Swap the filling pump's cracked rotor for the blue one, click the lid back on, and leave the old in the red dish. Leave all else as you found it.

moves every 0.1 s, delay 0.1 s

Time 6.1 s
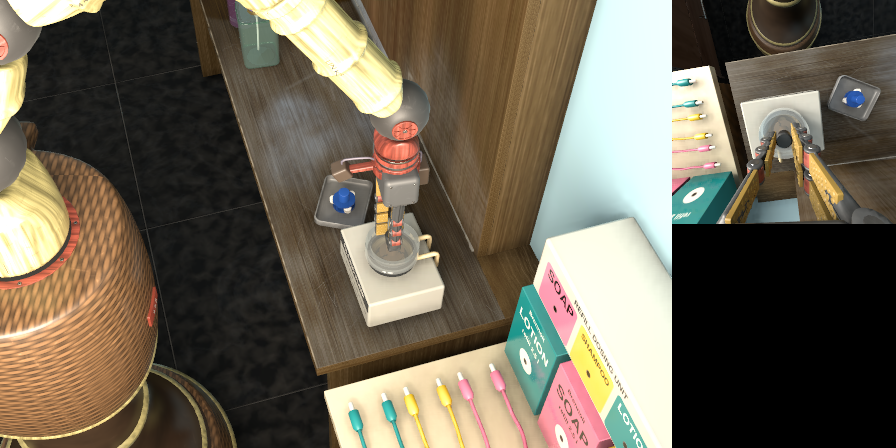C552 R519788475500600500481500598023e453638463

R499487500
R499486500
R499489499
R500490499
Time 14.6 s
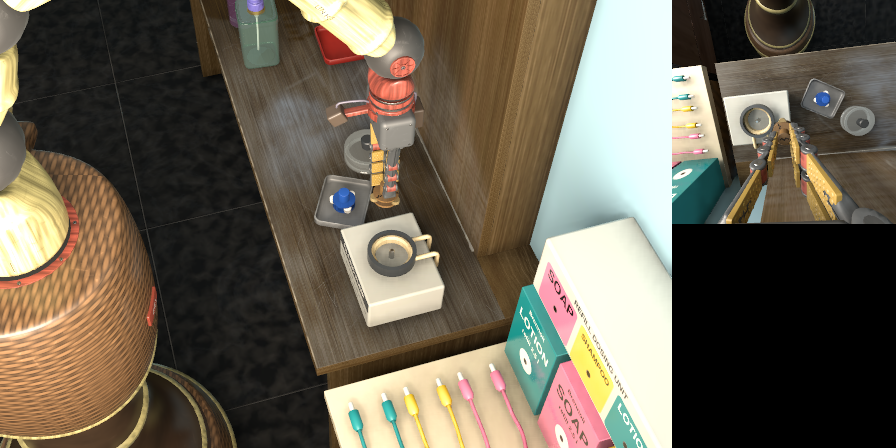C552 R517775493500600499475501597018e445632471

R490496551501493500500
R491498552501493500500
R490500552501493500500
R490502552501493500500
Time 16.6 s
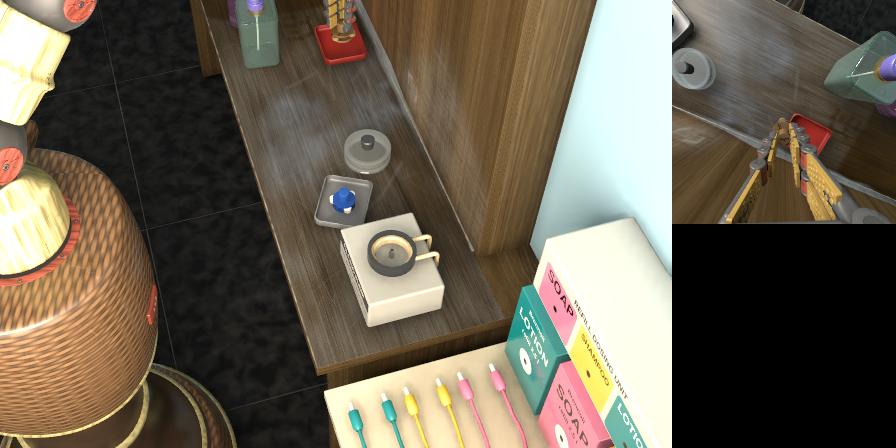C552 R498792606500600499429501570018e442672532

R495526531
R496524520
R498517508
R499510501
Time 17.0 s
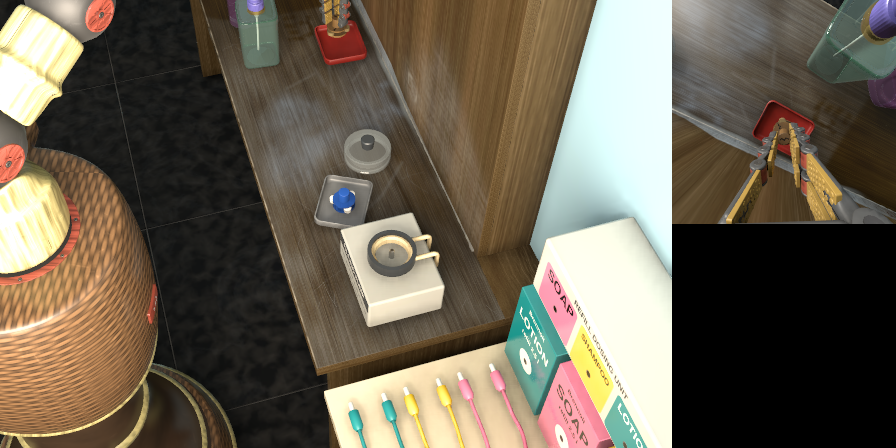C552 R496804621500600499427500568018e442690541

hold
R499500498
hold
hold
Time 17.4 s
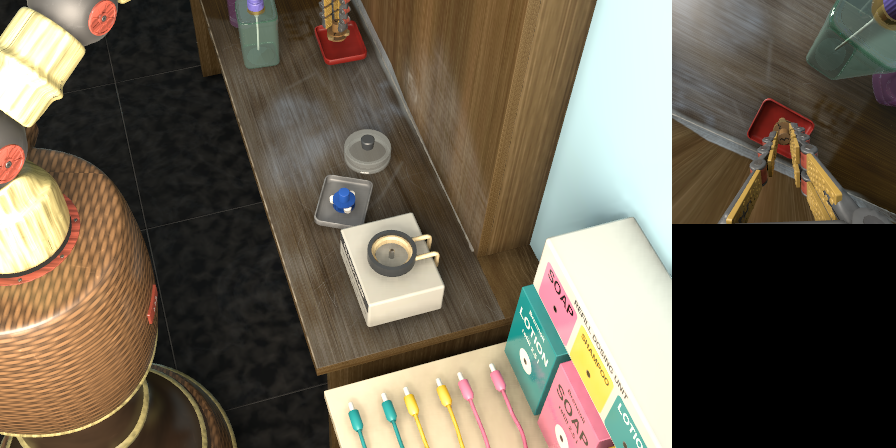C552 R496807622500600500427500569018e442692542

R501505497
R502512496
R501512496
R500506498
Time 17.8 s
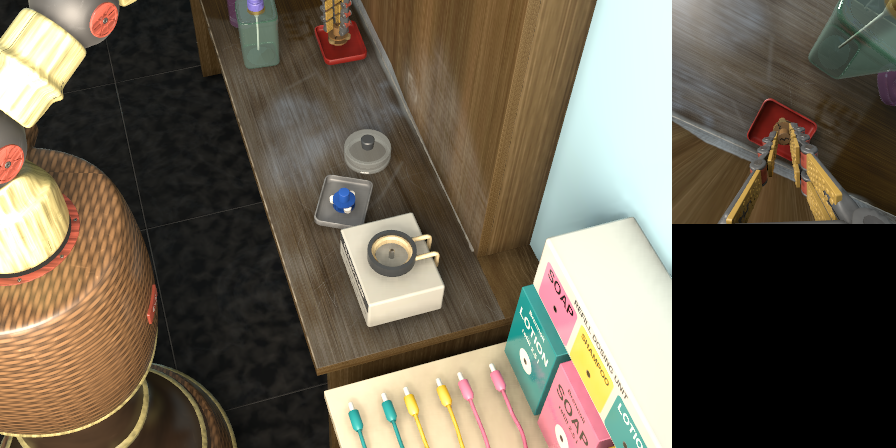C552 R496810621500600500427500569018e443695542

R499501499
hold
hold
R499499498500500500518
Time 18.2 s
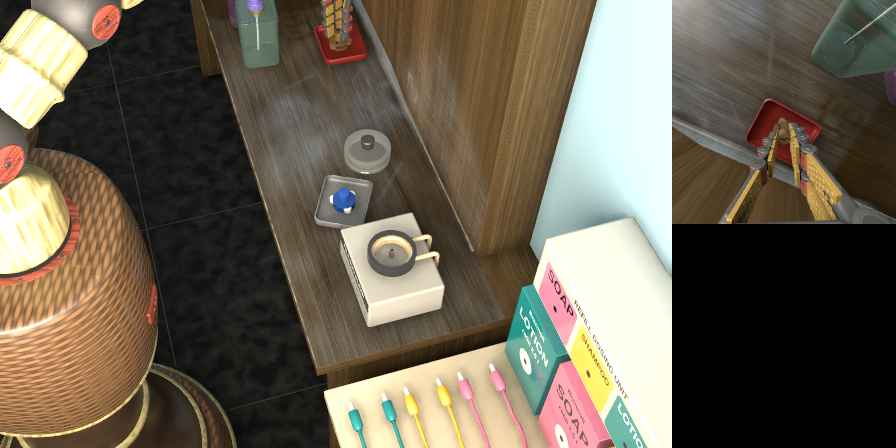C552 R497812621500600500427500569018e443697542

hold
hold
hold
hold
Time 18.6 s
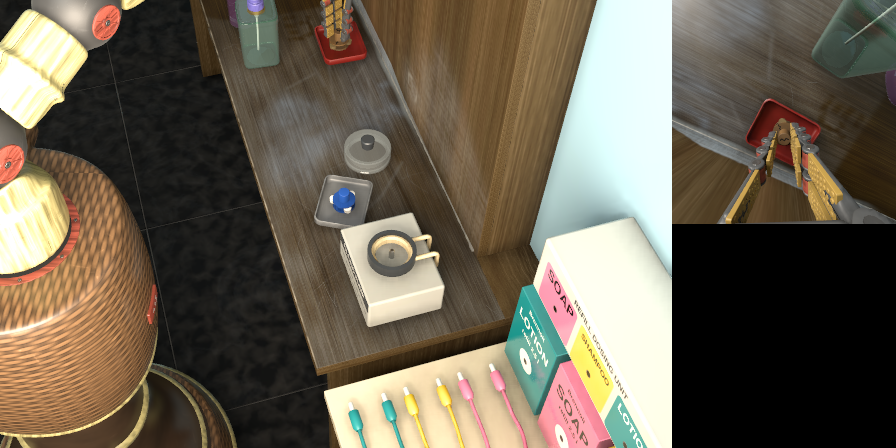C552 R497813621500600500427500569024e443697542

hold
hold
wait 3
R498497498
hold
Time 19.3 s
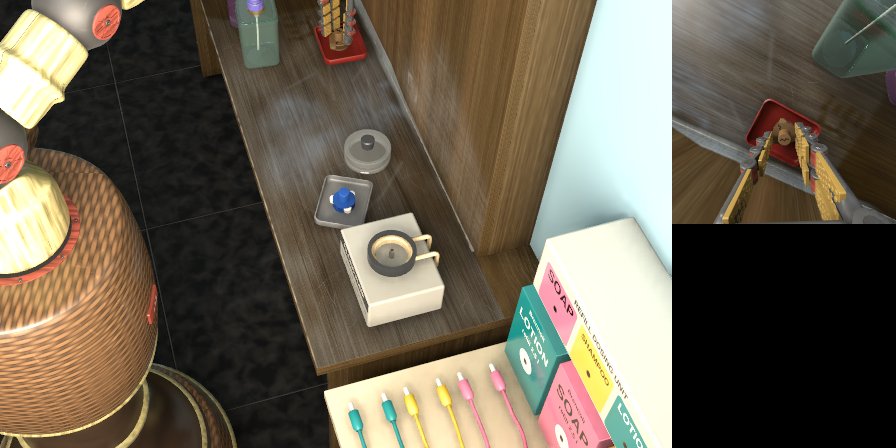C552 R497813621500600500427500569036e443697542

hold
hold
R499486498501500500540
R499476494
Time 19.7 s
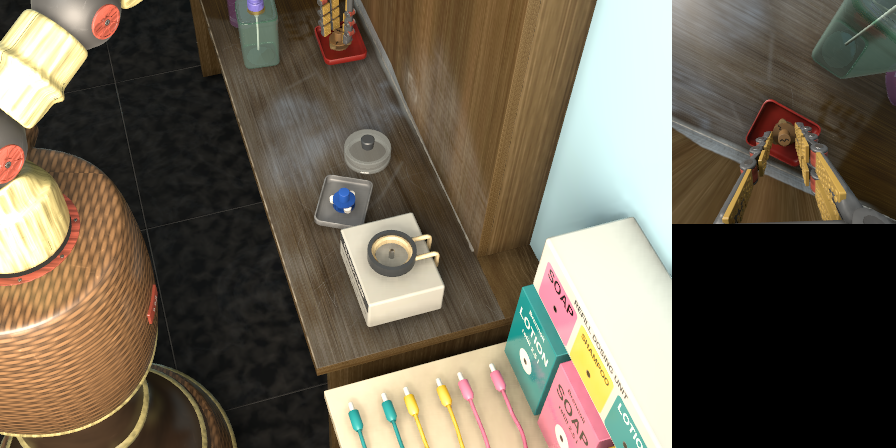C552 R496813621500600500427500569036e443696542

R500472481500501499500
R499477465499502500500
R500482454500504500500
R501486449500506500500
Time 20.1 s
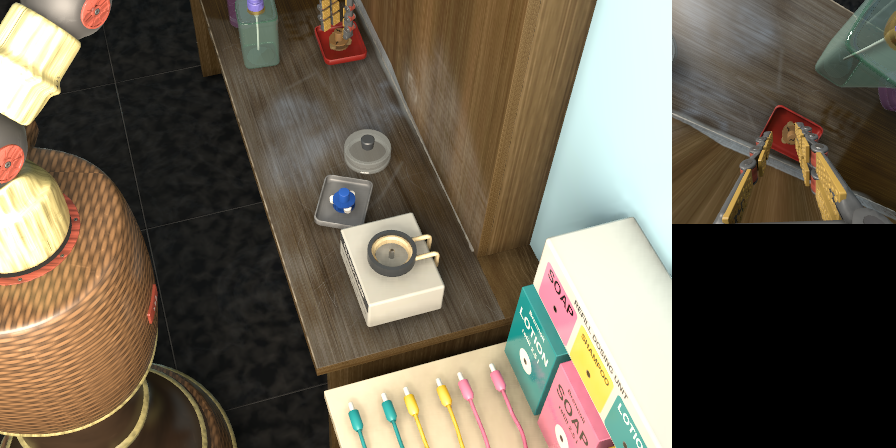C552 R497803613500600500428500570039e443682537

R500490448499507500500
R500492449499507501500
R500494448499507501500
R500494447499508500500
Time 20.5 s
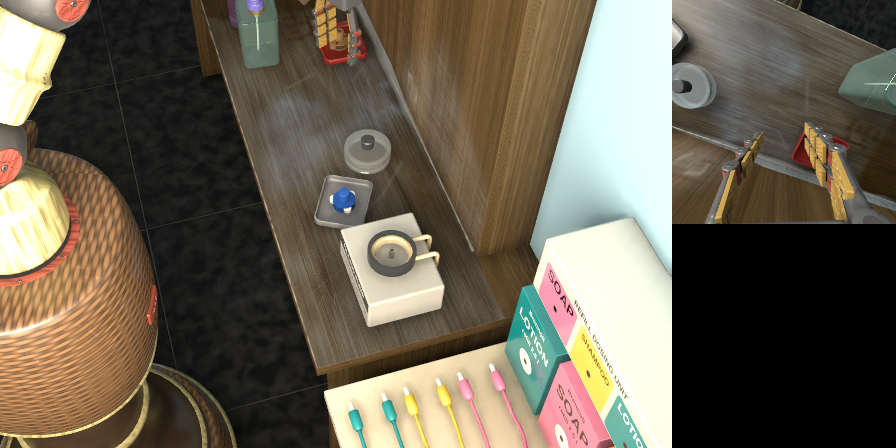C552 R497799591500600501435500576071e443666526

R500494447499508500500
R500495447500508500500
R500497448500508500500
R500498448499508500500
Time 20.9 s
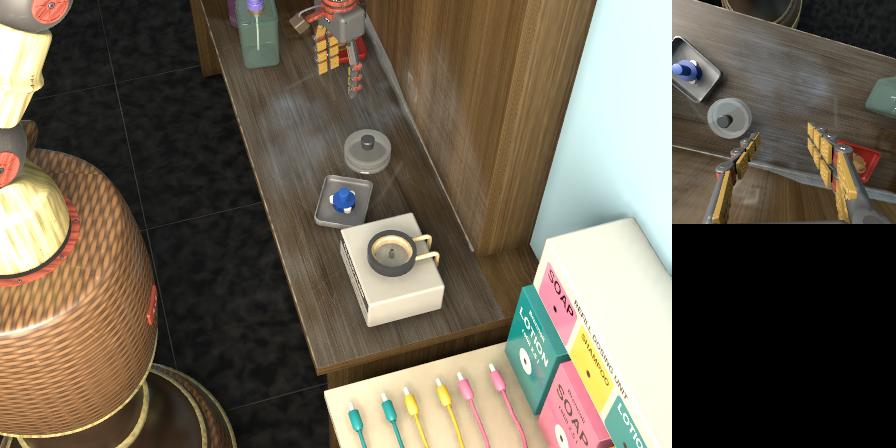C552 R498798569500600501445499583076e444655514

R500498448499508500500
R501499447499507500500
R500500447499507500500
R500502448499507500500
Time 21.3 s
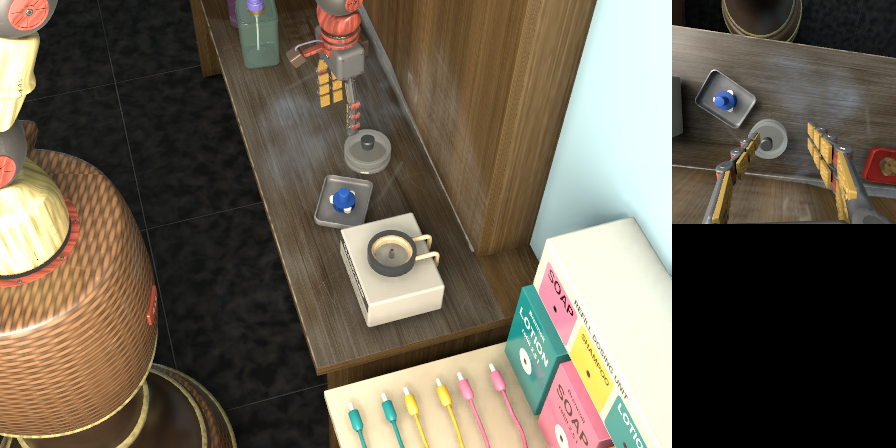C552 R499798546501600501455499589076e445648502

R500504449499506500500
R501506451499505500500
R500508459
R500510469
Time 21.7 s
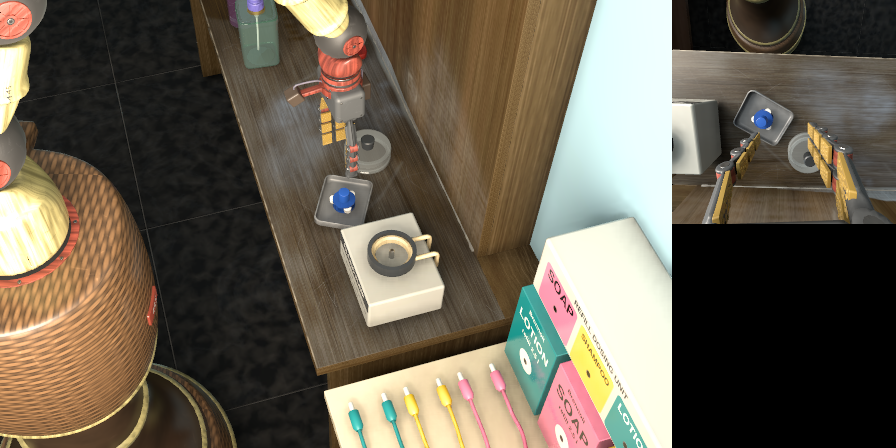C552 R499800524500600501463500593076e447645492

R499510483
R499508493
R499503498
R499500499500500500500
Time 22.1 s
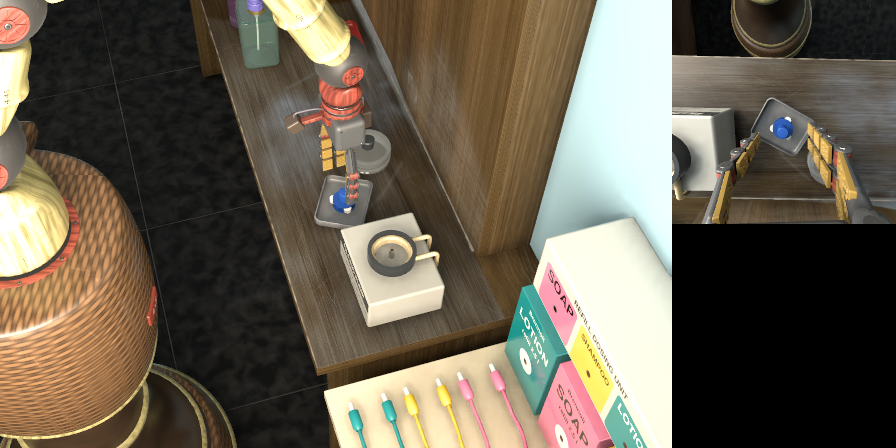C552 R499805516500600500464500593076e450647488

R499498499
hold
hold
hold
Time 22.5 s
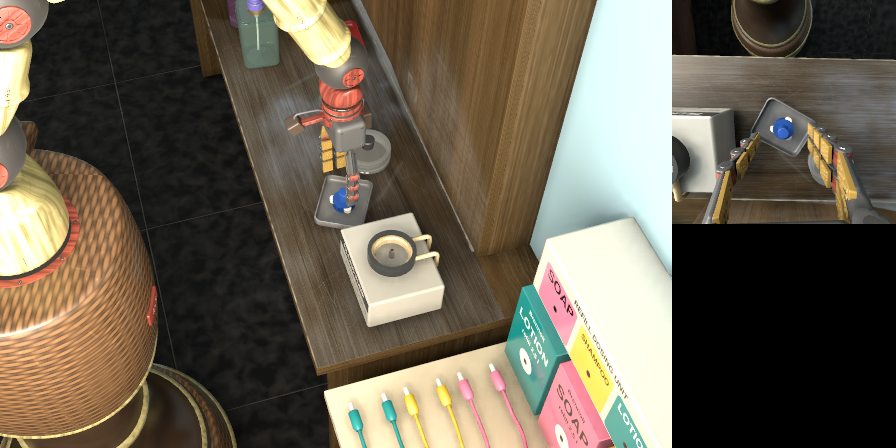C552 R500805516500600500464500593076e450647488

hold
hold
R499499500
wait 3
R500505499500500500460
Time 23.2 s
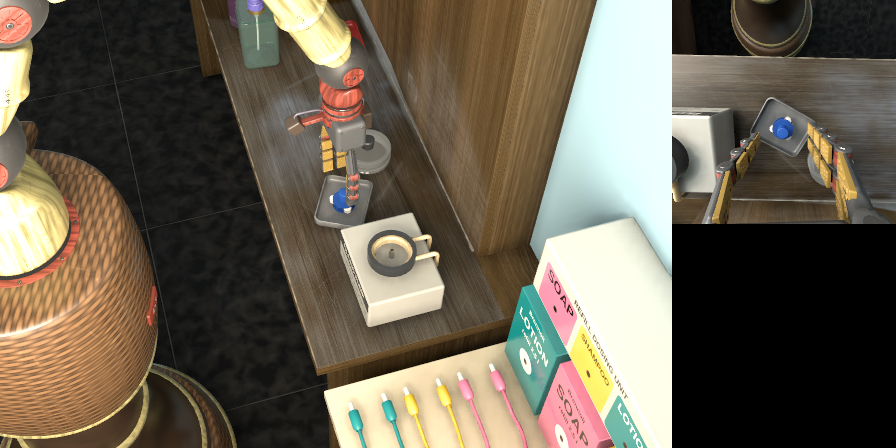C552 R500805516500600500464500593076e450647489

R500512499500500500460
R500514499500500500460
R500510499
R499506498
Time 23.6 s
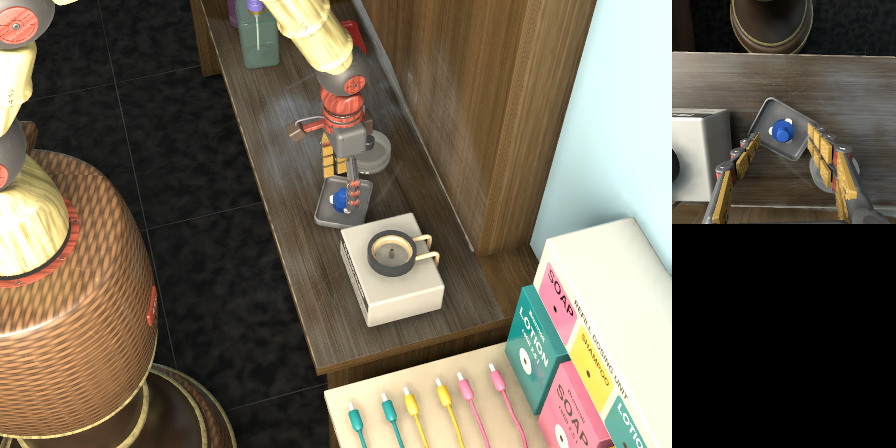C552 R500810516500600500464500593076e452651490

R498503498500500500460
R499500499500500500460
R499498500501500499460
R500498500501500499460
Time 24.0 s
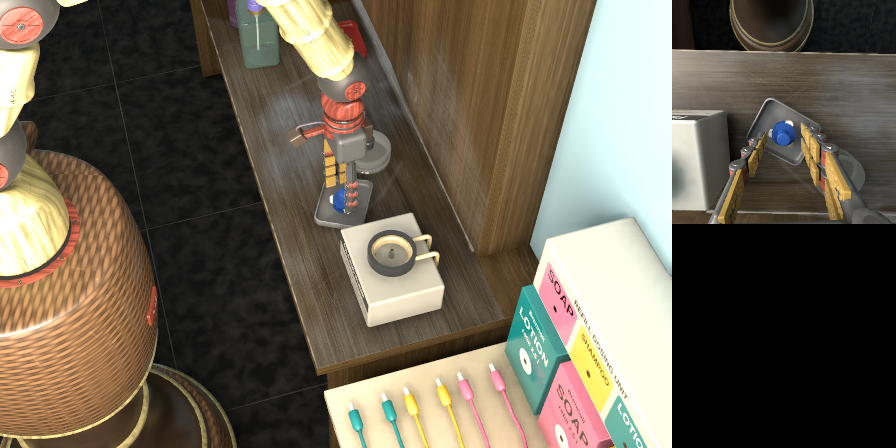C552 R500812516500600500464500593051e453652490

R499498499500500500460
R499498499500500500467
R499498499500500500500
hold
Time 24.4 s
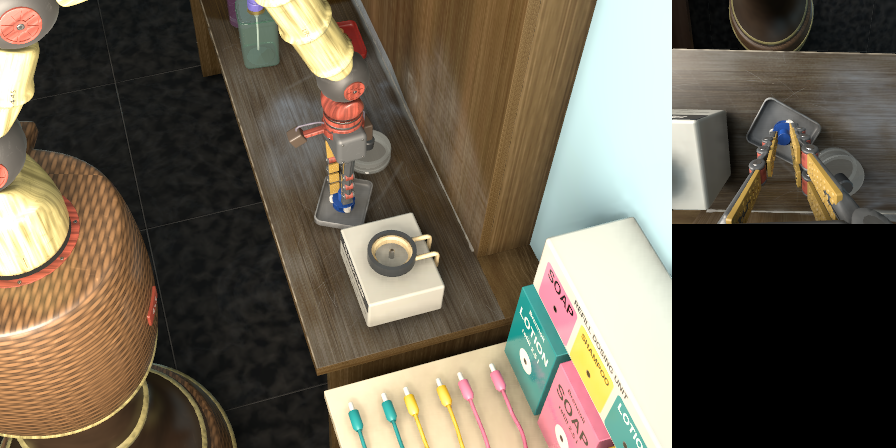C552 R500812516500600500464500593019e453652490

hold
R499485499500501500500
R500472497500502500500
R505463488500507500500
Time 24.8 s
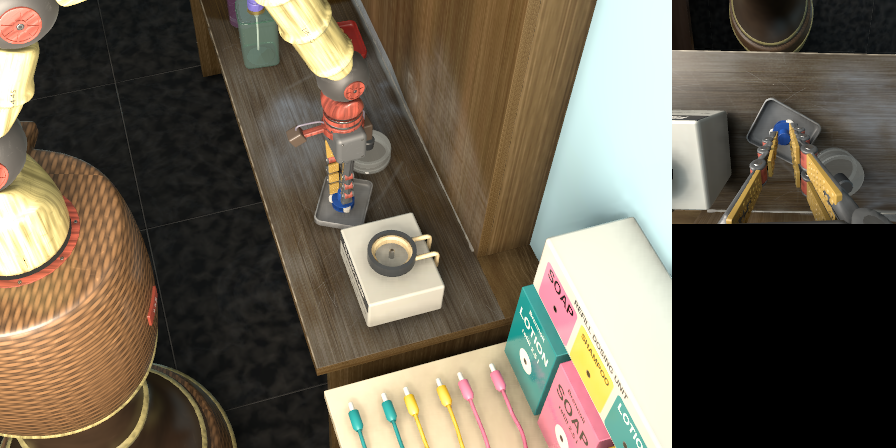C552 R500811516500600500464500593018e452651490

R510461476500512500500
R516463466500516500500
R519468460500518500500
R520474456500518501500
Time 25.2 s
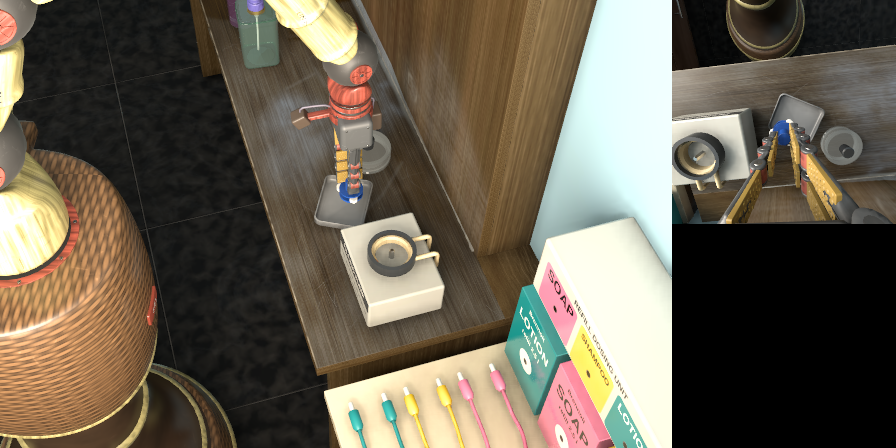C552 R504795507501600501480500598018e448640481

R521477455499518500500
R521481454499518500500
R520486455499516500500
R517496462499511500500
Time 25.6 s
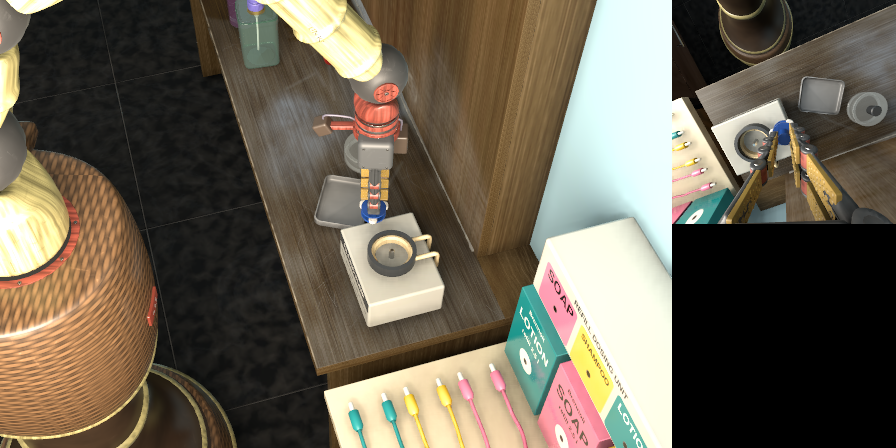C552 R514785488500600501507499600018e448636469

R513505471499506499500
R507509484499503499500
R502508494
R500504499
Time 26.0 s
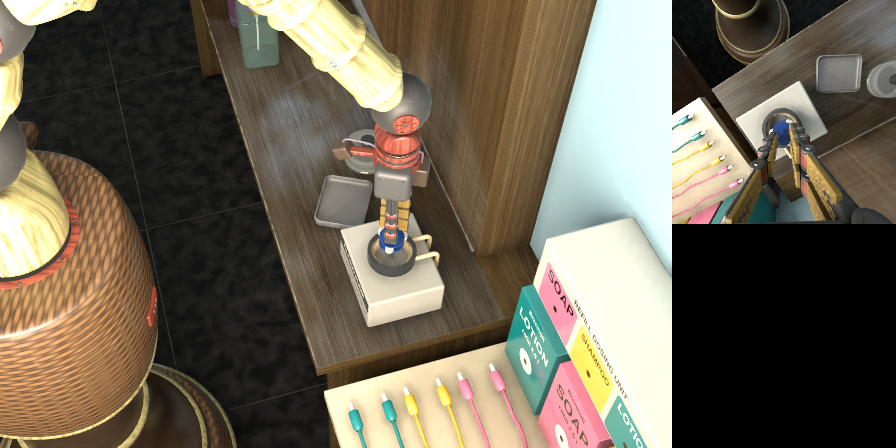C552 R520787475500600500519500598018e452638463

hold
hold
hold
hold
R499499499
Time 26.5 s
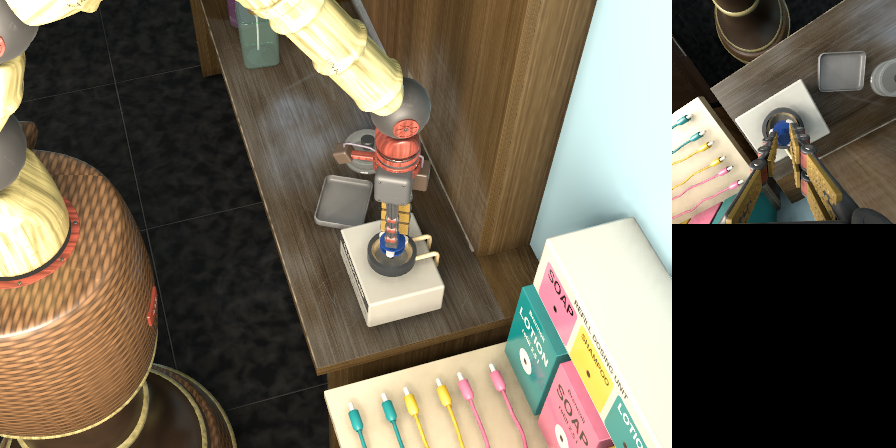C552 R520788475500600500519500598018e452639463

R499500498
R498502498500501500500
R499504499
R499504499
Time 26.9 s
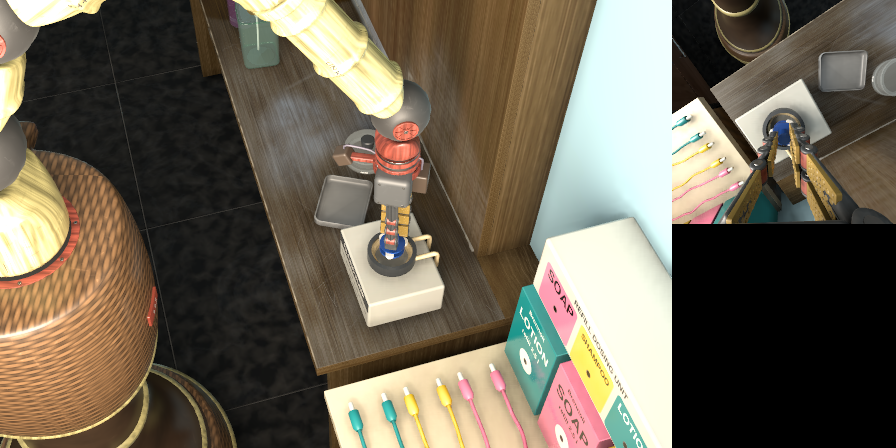C552 R520789475500600500520500598018e453639463

R499504499
R499504499
R499504499
R499504499
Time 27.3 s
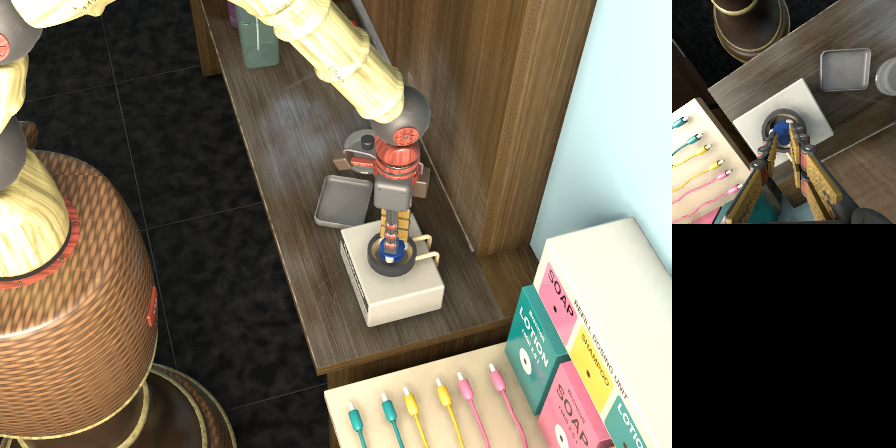C552 R520792475500600500520500598018e454640464

R499504499
R499504499
R499503500
hold
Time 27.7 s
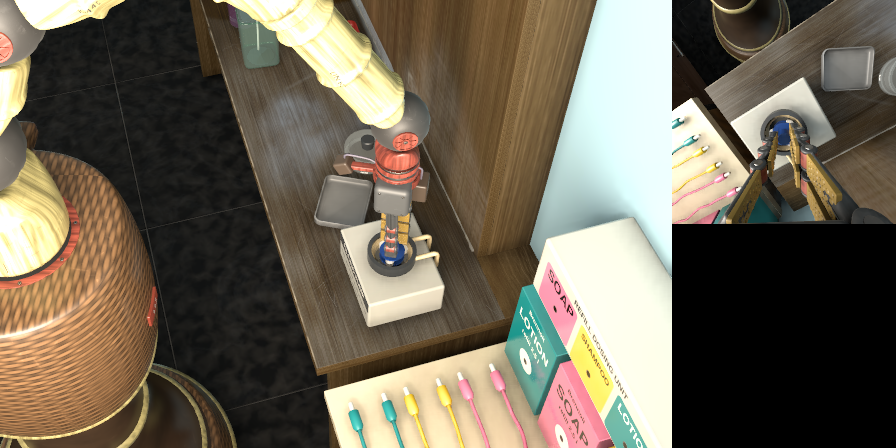C552 R520794475500600500520500598018e455642464

R499500499
R499499499
hold
hold
R499499499500500500518
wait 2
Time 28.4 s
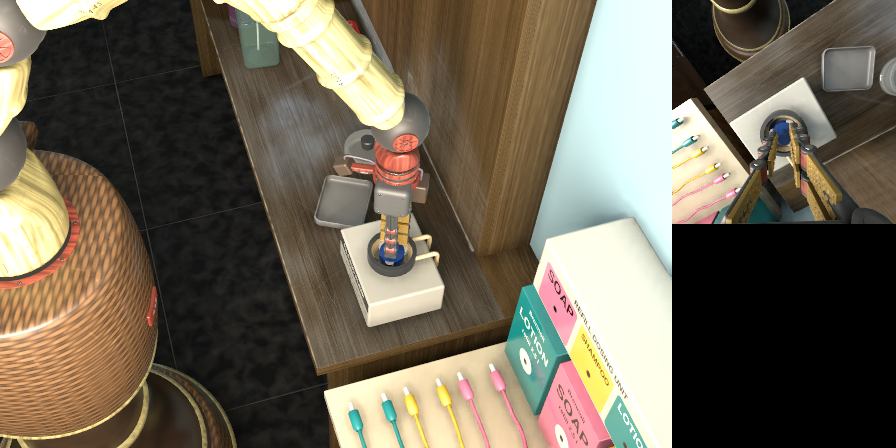C552 R520795475500600500520500598018e456643464

hold
hold
hold
hold
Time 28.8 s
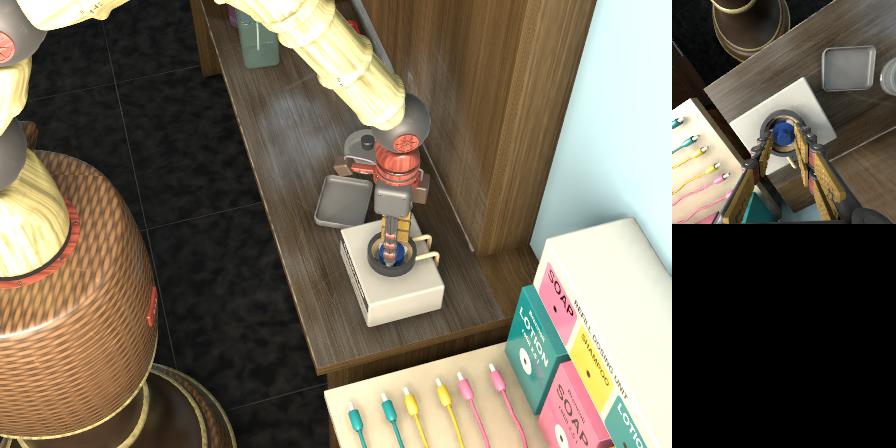C552 R520795475500600500520500598036e456643464

hold
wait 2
R499487500501500500540
R498476503501500500540
R496475517500500500540
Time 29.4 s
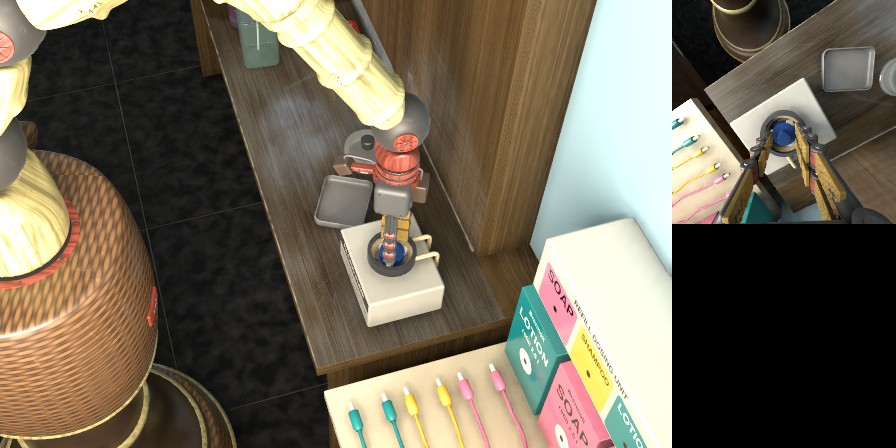C552 R520793475500600500520500598036e455642464

R495482533500500500540
R494491546500500500539
R494497551
R493502551
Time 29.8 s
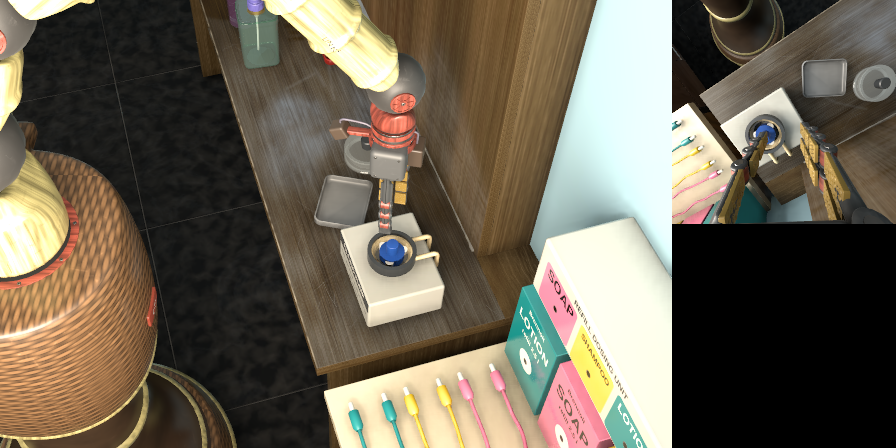C552 R518786488500600500520500598057e450638470

R492503550
R491506550
R493507551
R493510550
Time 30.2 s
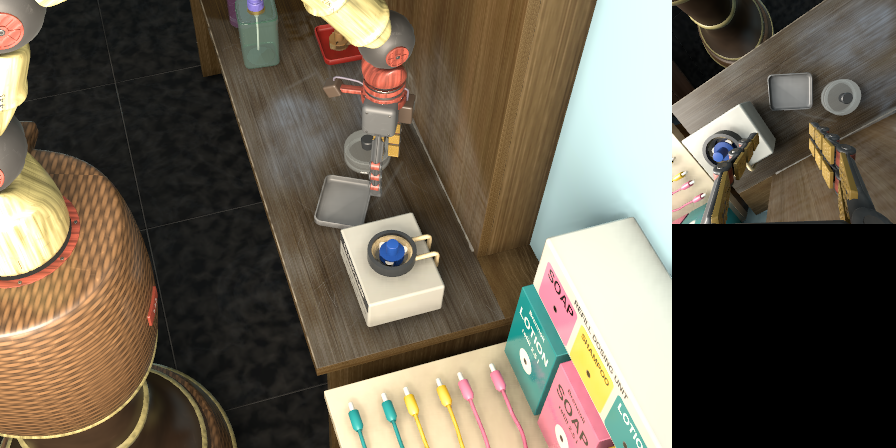C552 R515788510500600499520501598080e450641482

R493512550
R493515548
R493516545
R494518536
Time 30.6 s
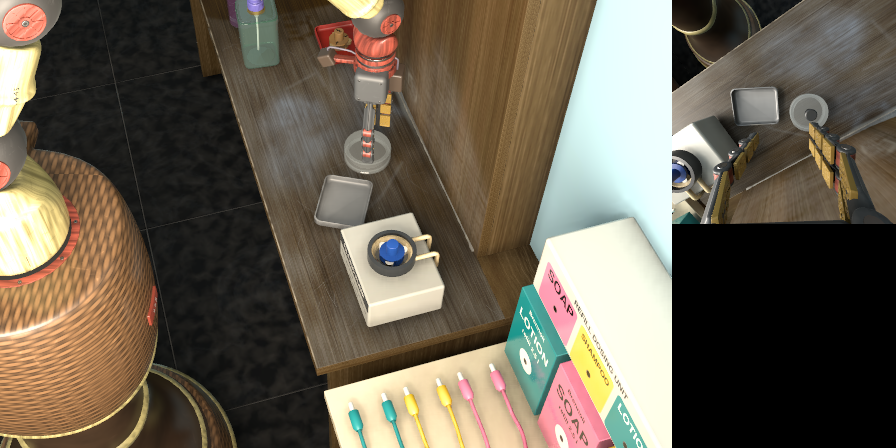C552 R512794533500600499520501598080e451648494

R495518526
R497514513
R499509504
R499504499
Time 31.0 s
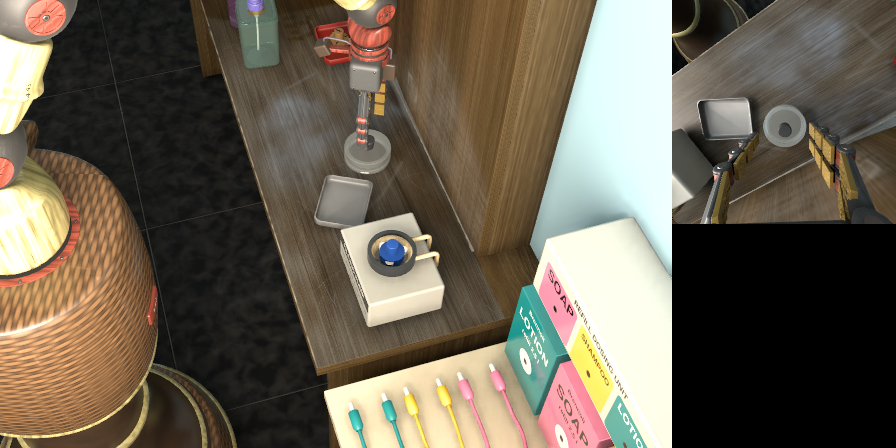C552 R511802545500600499520501598080e452655503

hold
hold
hold
hold
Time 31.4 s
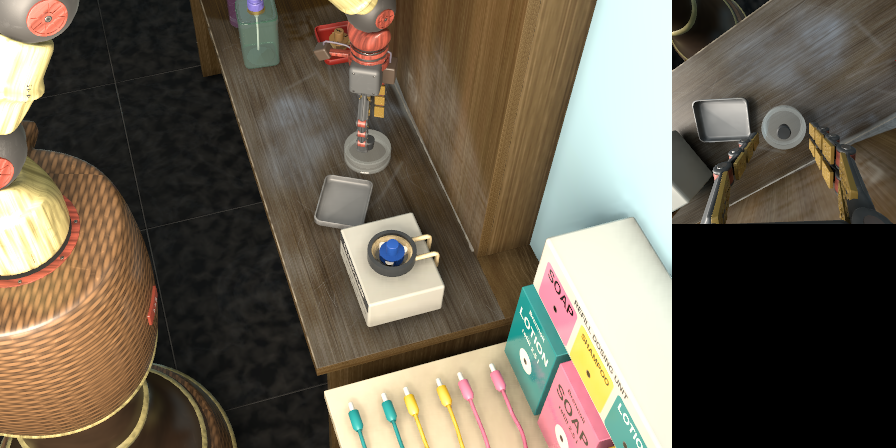C552 R511803545500600500520500598080e453656503

R499506499500500500460
R499513499500500500460
R499515499500500500460
R499511499
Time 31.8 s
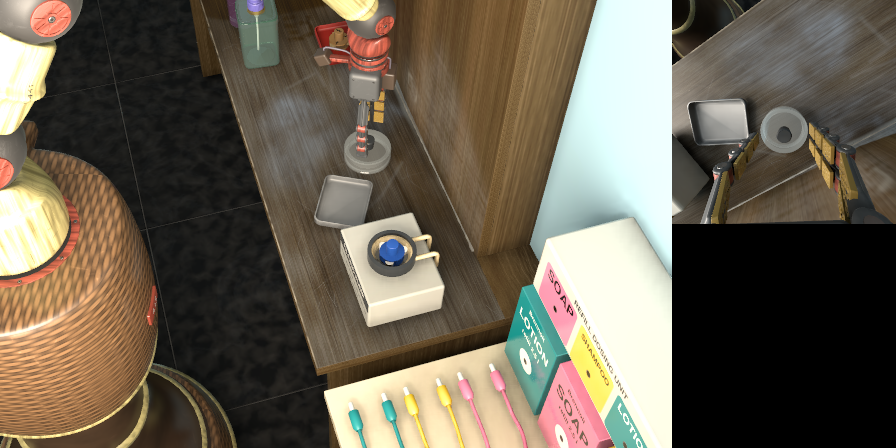C552 R510807545500600500520500598080e454658504

R499506499501500500460
R499503499501500500460
R499500499500500500460
R499499499500500500460
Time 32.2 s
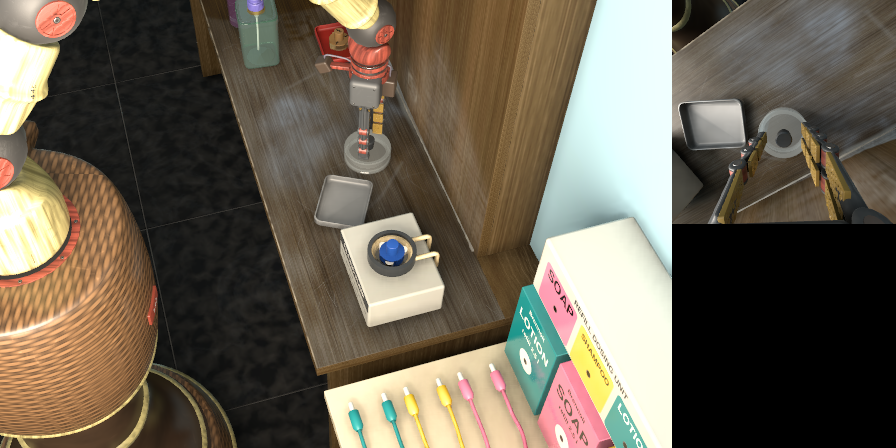C552 R511811545500600500520500598051e455661504

R499497500500500500460
R499497499500500500462
hold
hold
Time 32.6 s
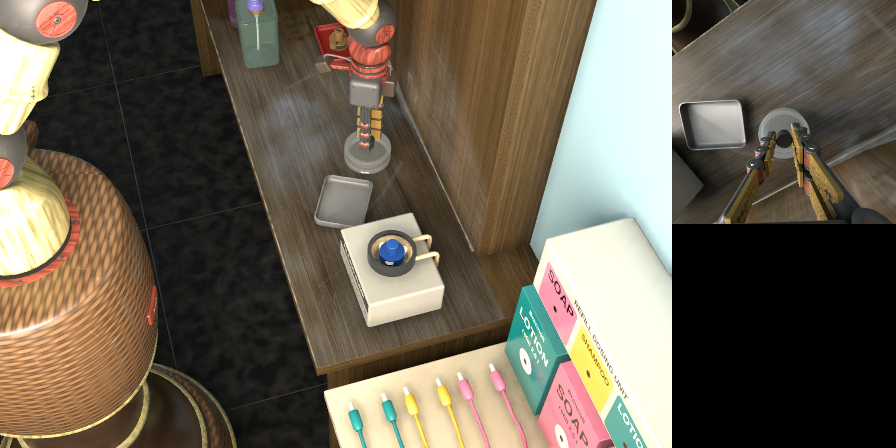C552 R510811545499600500520500598024e455661504

hold
hold
R499486497
R500473492
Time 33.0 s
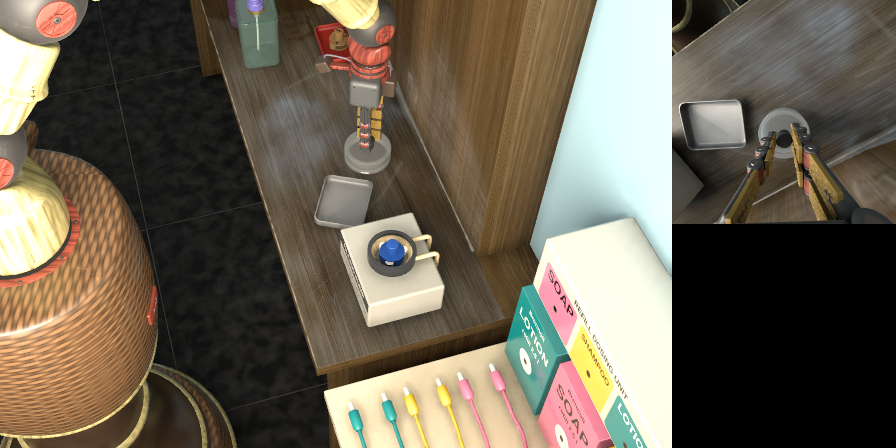C552 R510810545499600500520500598023e455661504

R502465478
R503466463500500500500
R505469454
R506472451
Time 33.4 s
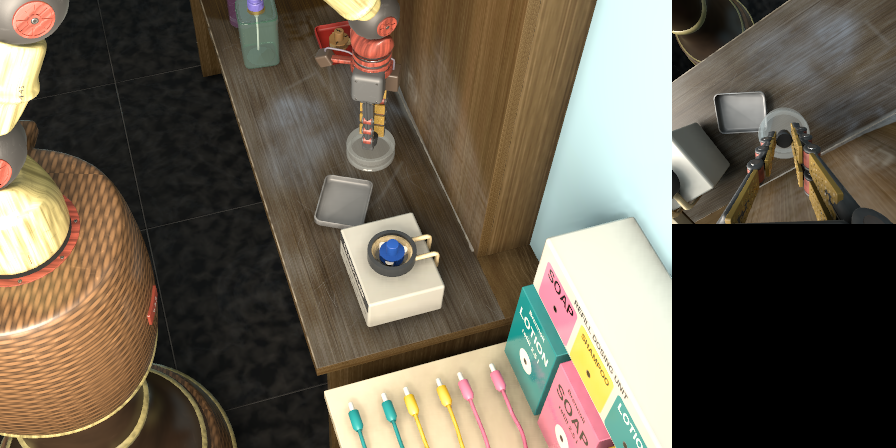C552 R512797534500600501520499598023e452651497

R505475450
R505477449
R505479448
R505481448
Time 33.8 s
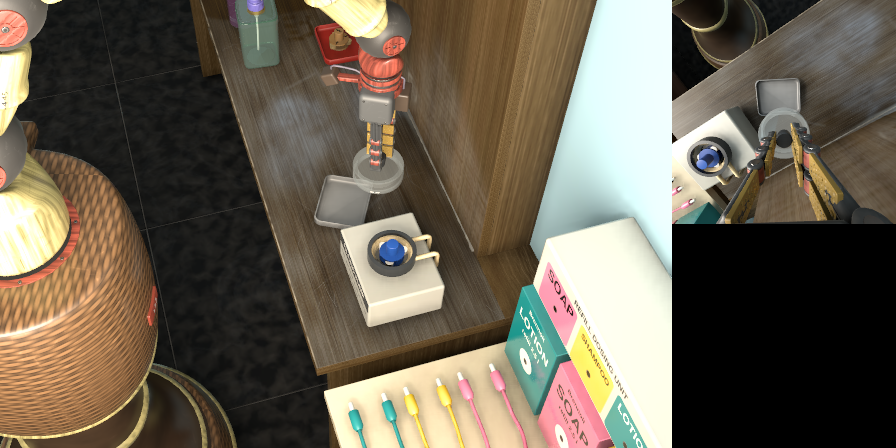C552 R515787512500600501520499598023e449641483

R506482447
R506484446
R506488446
R505494449
